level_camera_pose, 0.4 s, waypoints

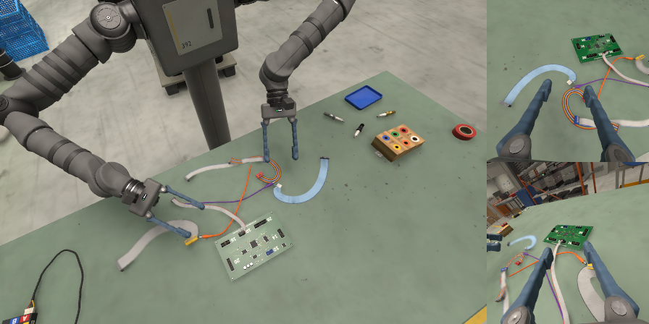R -195 606 223, 86 38 -34, -44 22 -87, 66. L 66 589 413, 3 74 -67, -100 0 -5, 70. Camera 692, -7 83 56, 100 9 0
R451651306586538466456522413066 L517647353503574433400500495070

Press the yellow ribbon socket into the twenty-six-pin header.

R444656306566540436432495427066
